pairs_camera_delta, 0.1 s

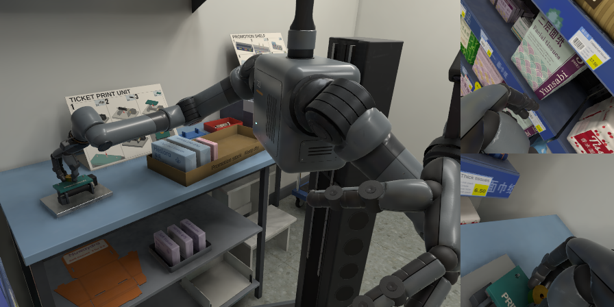R -514 76 1009, 0 92 40, -93 -15 34, 21, tips 14 28 123, 25 62 125, 6 70 125, -14 43 56. L 96 90 288, -91 32 26, -7 -73 68, 96, tips 17 13 122, 29 -106 123, 6 -107 125, -18 -107 121. Camera 542, 0 -92 -39

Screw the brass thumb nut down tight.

R: position x=+2 y=-1 z=+3 rotation rx=+0.1 ry=+0.4 rz=-0.1 grip=+1 thumb thumb_x=+0 thumb_y=-1 thumb_z=-1 index index_x=+0 index_y=+1 index_z=-1 middle middle_x=+0 middle_y=+1 middle_z=-1 ring ring_x=+0 ring_y=+0 ring_z=+0 | L: position x=+1 y=-1 z=+1 rotation rx=+0.0 ry=-0.1 rz=+0.0
